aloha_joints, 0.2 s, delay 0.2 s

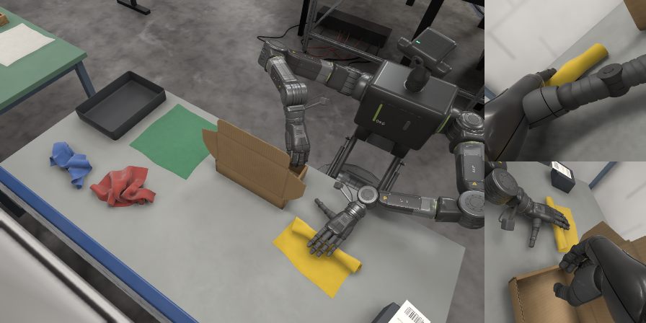R joints -47 118 77 107 109 -64 1, 493 -222 1004, 0 0 -100, 71 70 0, 25, tips 15 27 124, 21 67 125, 4 67 125, -13 67 121, -28 69 109. L joints 97 21 -107 98 11 -59 97, 625 -22 808, 48 -13 -87, -84 23 -50, 96, tips 122 -3 33, 26 -139 103, 4 -144 111, -16 -138 105, -38 -120 89. Torso joints 174. Base. Camera 1171 -32 1883, -51 -31 -80, -55 83 3
[1.685, 0.365, -1.866, 1.715, 0.185, -1.035, 1.699, 1.00, 0.122, -0.003, 0.033, 0.026, -0.139, 0.103, 0.004, -0.144, 0.111, -0.016, -0.138, 0.105, -0.038, -0.120, 0.089, -0.816, 2.067, 1.347, 1.864, 1.903, -1.120, 0.013, 0.26, 0.015, 0.027, 0.124, 0.021, 0.067, 0.125, 0.004, 0.067, 0.125, -0.013, 0.067, 0.121, -0.028, 0.069, 0.109, 0.174, 0.000, 0.000, 0.000]

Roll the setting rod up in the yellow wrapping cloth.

[1.676, 0.342, -1.861, 1.636, 0.213, -0.981, 1.671, 1.00, 0.122, 0.000, 0.032, 0.026, -0.140, 0.103, 0.004, -0.145, 0.110, -0.016, -0.138, 0.105, -0.038, -0.120, 0.089, -0.814, 2.068, 1.348, 1.864, 1.904, -1.121, 0.014, 0.27, 0.015, 0.026, 0.124, 0.021, 0.067, 0.126, 0.004, 0.068, 0.126, -0.013, 0.067, 0.121, -0.028, 0.070, 0.109, 0.173, 0.000, 0.000, 0.000]
